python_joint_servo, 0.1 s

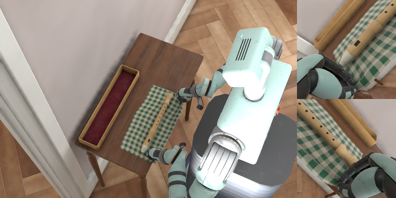R joints 9 42 -60 117 10 -80 98, 306 -158 21, 2 1 -100, 100 1 2, 0, tips 13 37 103, 17 48 105, 4 48 104. L joints 8 42 -59 117 9 -80 98, 302 162 21, 3 0 -100, -100 -1 -3, 0, tips 13 -35 103, 18 -45 105, 4 -46 104. Torso joints 303. Base. Camera 7 743 1797, 23 -42 -88, -90 -44 -2
right.servo_j([0.163, 0.732, -1.056, 2.037, 0.171, -1.400, 1.715])
right.gripper.move(0.000)
right.move_thumb(0.013, 0.037, 0.103)
right.move_index(0.017, 0.048, 0.105)
right.move_middle(0.004, 0.048, 0.104)
left.servo_j([0.133, 0.731, -1.036, 2.047, 0.154, -1.402, 1.707])
left.gripper.move(0.000)
left.move_thumb(0.013, -0.035, 0.103)
left.move_index(0.018, -0.045, 0.105)
left.move_middle(0.004, -0.046, 0.104)
torso.move(0.303)
base.move(0.000, 0.000, 0.000)

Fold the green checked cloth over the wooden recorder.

right.servo_j([0.182, 0.736, -1.025, 2.066, 0.229, -1.437, 1.693])
right.move_thumb(0.013, 0.041, 0.101)
right.move_index(0.017, 0.044, 0.103)
right.move_middle(0.004, 0.047, 0.103)
left.servo_j([0.152, 0.735, -1.005, 2.077, 0.213, -1.439, 1.684])
left.gripper.move(0.001)
left.move_thumb(0.014, -0.040, 0.101)
left.move_index(0.017, -0.041, 0.103)
